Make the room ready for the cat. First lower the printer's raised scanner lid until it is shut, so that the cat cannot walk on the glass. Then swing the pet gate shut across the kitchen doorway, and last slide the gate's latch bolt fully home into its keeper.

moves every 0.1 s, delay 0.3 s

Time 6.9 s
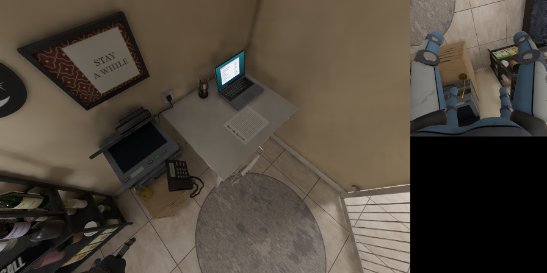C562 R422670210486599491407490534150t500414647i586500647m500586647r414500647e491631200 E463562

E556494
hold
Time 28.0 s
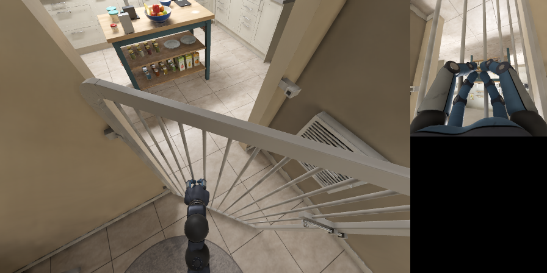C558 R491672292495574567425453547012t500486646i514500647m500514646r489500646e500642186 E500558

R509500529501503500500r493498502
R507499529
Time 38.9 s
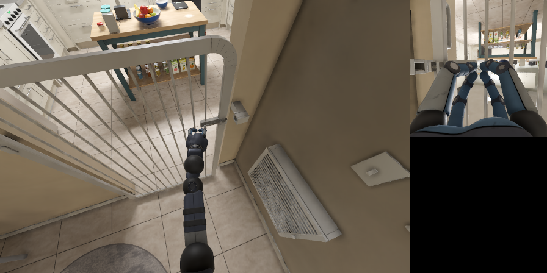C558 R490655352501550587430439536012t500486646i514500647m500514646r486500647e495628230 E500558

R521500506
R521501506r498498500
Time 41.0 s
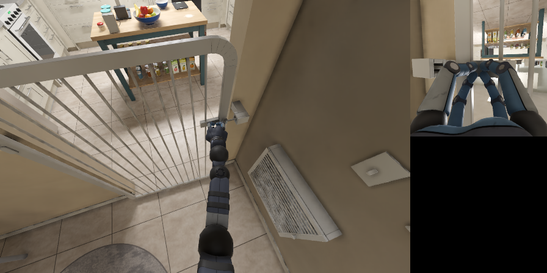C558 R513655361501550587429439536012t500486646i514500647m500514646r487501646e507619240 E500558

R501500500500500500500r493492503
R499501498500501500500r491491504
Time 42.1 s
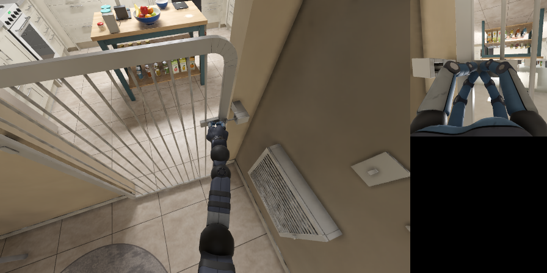C558 R513655361500550587429439535013t500486646i514500647m500515646r488501646e507619240 E500558

R499496474t500495500i505500500m500505500r492495499
R502492464t500492500i508500500m500508500r490496498
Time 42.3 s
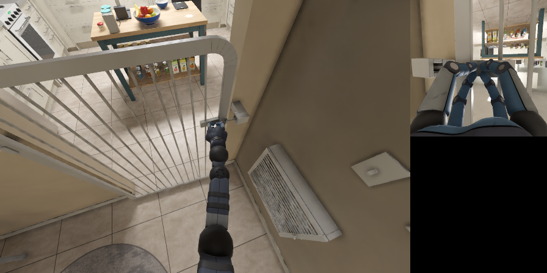C558 R512655360501550587429439535013t500486646i514500647m500515646r483499648e506620239 E500558

R504487457t500490500i510500500m500511500r494506498
R506482454t500489500i512500500m500512500r495508498
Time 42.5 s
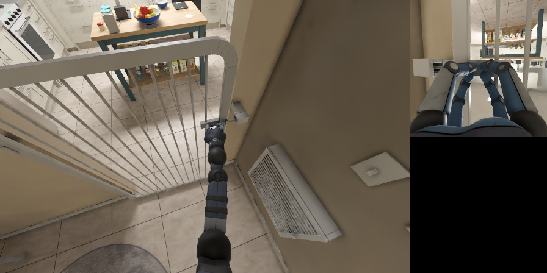C558 R511655357501550587429439536013t500485646i515500647m500515646r479495650e505623236 E500558

R507479453t500489500i512500500m500512500r495507499
R507479455t500489500i512500500m500512500r492503499
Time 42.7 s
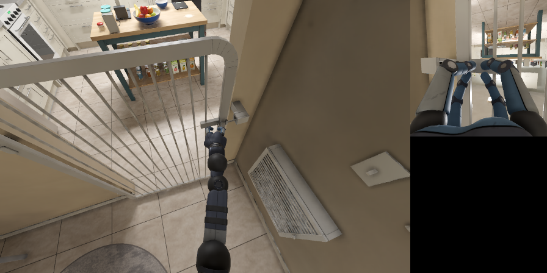C558 R511654350501550587430439536021t500481646i518500646m500518646r474492648e505628229 E500558

R506483463500500500500t500489500i512500500m500512500r490501500
R504488473t500489500i512500500m500512500r489500500
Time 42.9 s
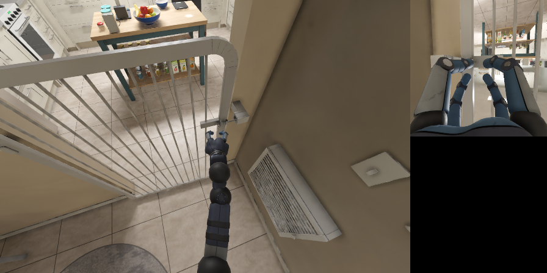C558 R512650340501550587430439536035t500474646i525500646m500525646r471497647e506633221 E500558

R502493486t500489500i512500500m500512500r488500500
Rt500489500i512500500m500512500r488500500
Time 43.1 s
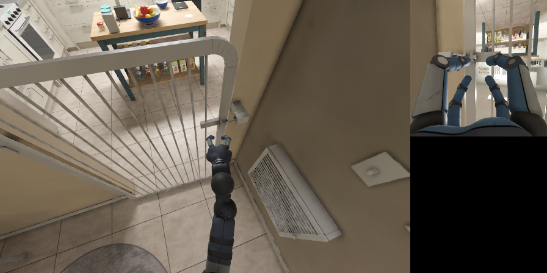C558 R514645330501550587430439536049t500467646i532500646m500532646r467500647e506636213 E500558

Rt500489500i512500500m500511500r488500500
Rt500489500i512500500m500511500r488500500
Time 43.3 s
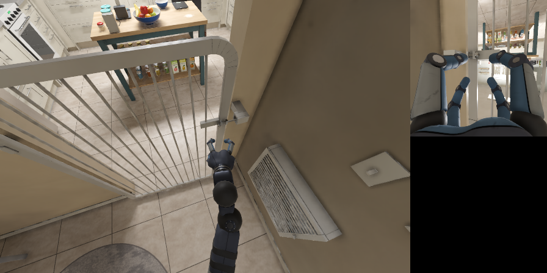C558 R515643323501550587430439537063t500460646i539500646m500539646r461500647e507638209 E500558

Rt500489500i512500500m500512500r488500500
Rt500489500i512500500m500512500r489500500
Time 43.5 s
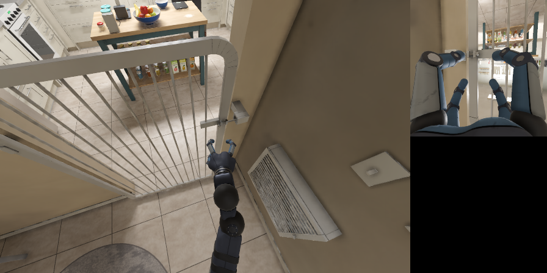C558 R515642322501550587430439536077t500453646i546500646m500546646r454500647e507638209 E500558

Rt500489500i512500500m500512500r489500500
Rt500489500i511500500m500512500r489500500
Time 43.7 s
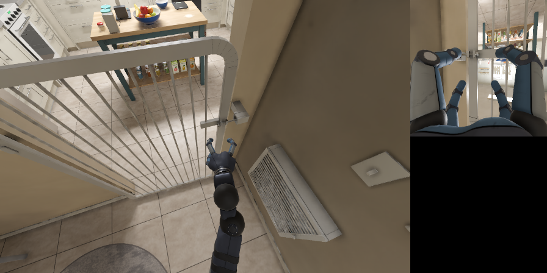C558 R515642322501550587430439536091t500446646i553500647m500553646r447500647e507638209 E500558

Rt500489500i511500500m500511500r488500500
Rt500489500i511500500m500511500r488500500
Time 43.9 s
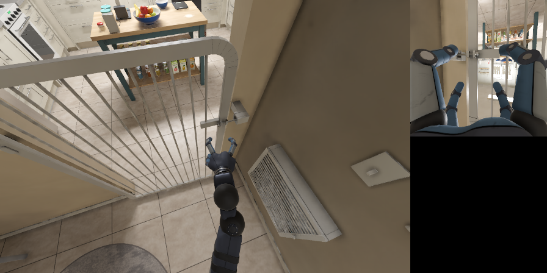C558 R515642322501550587430439536105t500439647i561500647m500560647r439500647e507638209 E500558

Rt500490500i511500500m500511500r489500500
Rt500492501i511500500m500511500r489500500
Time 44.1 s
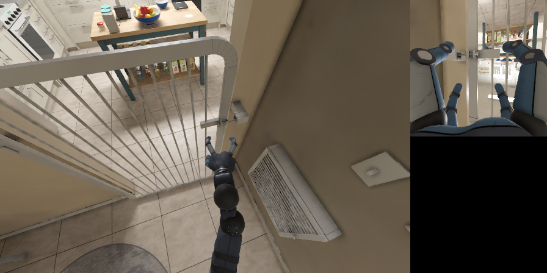C558 R515642322501550587430439536120t500432647i568500647m500568647r433500647e507638209 E500558

Rt500493500
hold
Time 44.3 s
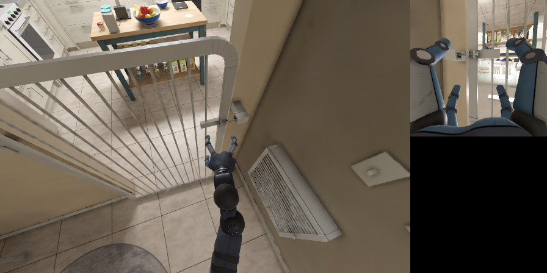C558 R515642322501550587430439536134t500425647i575500647m500575647r425500647e507638209 E500558

Rm500501500
hold
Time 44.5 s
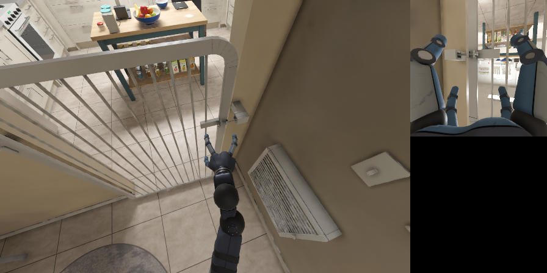C558 R515642322501550587430439536148t500418647i582500647m500583647r417500647e507638209 E500558

hold
hold
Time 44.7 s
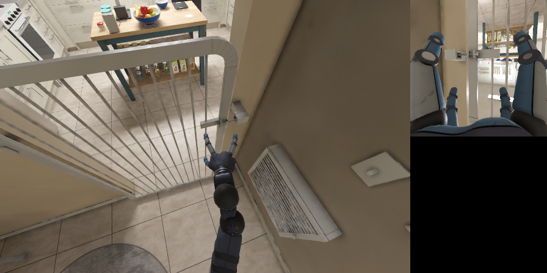C558 R515642322501550587430439536150t500414647i586500647m500586647r414500647e507638209 E500558

hold
hold
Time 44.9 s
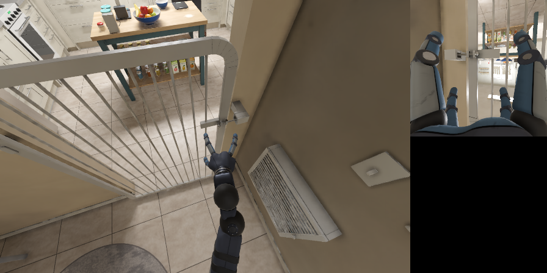C558 R515642322501550587430439536150t500414647i586500647m500586647r414500647e507638209 E500558

hold
hold
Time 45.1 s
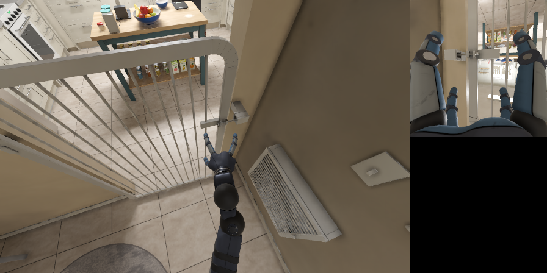C558 R515642322501550587430439536150t500414647i586500647m500586647r414500647e507638209 E500558

hold
hold
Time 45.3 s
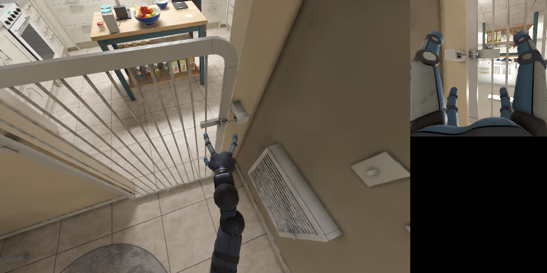C558 R515642322501550587430439536150t500414647i586500647m500586647r414500647e507638209 E500558

hold
hold
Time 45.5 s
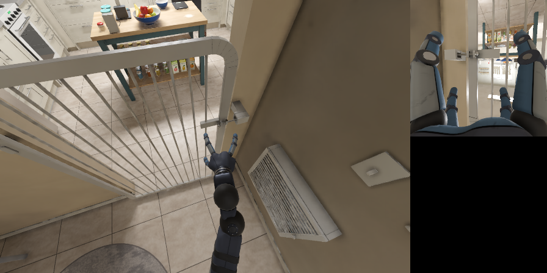C558 R515642322501550587430439536150t500414647i586500647m500586647r414500647e507638209 E500558

done
